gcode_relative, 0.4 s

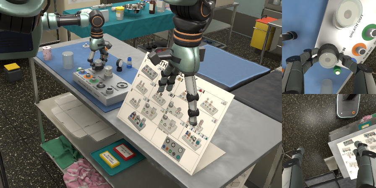R 410 -384 364, 0 0 -100, 0 100 0, 126, tips 0 -75 146, 12 74 147, -12 74 147. L 404 445 81, 1 1 -100, -79 -61 -2, 47, tips 0 32 145, 12 -33 147, -12 -32 146. Base. Camera 99 -914 736, 32 80 -51, 94 -34 6

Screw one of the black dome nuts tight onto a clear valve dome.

T1 G91 G1 X0.1 Y0.3 Z0.1
T2 G91 G1 X0.2 Y0.8 Z-0.3 A0.1 B0.2 C-49.6 S32.6
T2 M100 (index) 0.0 1.6 -0.5
T2 M100 (middle) 0.0 0.9 -0.1
